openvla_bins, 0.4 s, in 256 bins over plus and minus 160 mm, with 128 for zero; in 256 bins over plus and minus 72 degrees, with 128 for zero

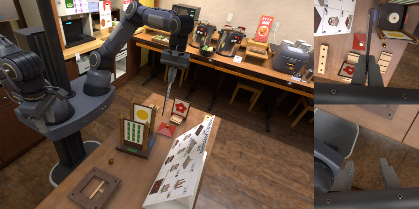R -385 70 594, -11 78 61, 0 62 -79, 42. L 62 -110 743, -11 78 61, -96 -25 14, 4. Base. Camera 772, 11 -78 -61

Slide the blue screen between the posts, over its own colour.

128 128 128 128 128 128 98 89 137 121 128 128 128 14 128 128 128
